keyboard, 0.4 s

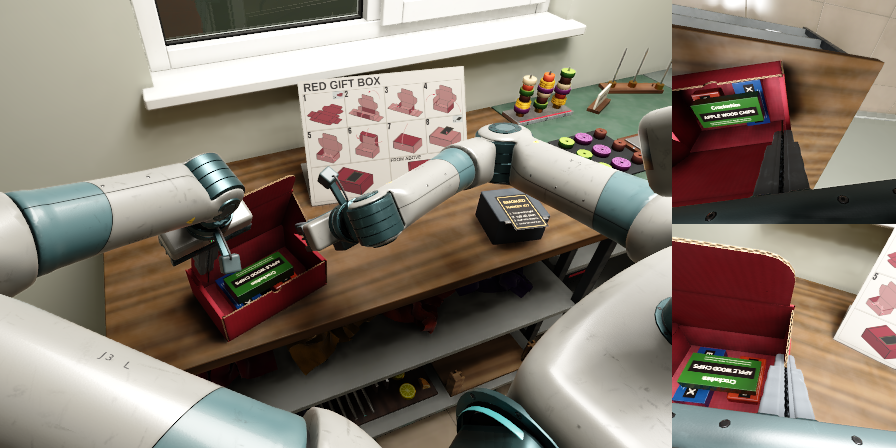R -66 624 686, -48 63 62, 79 1 61, 2. L -232 595 558, -27 90 33, -78 0 -62, 2. Base. Camera 751, 0 67 74, 100 0 0

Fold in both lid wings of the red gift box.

R> d4 f24 s7 i11 j9 x2 L> d11 f24 s12 i11 j9 x2
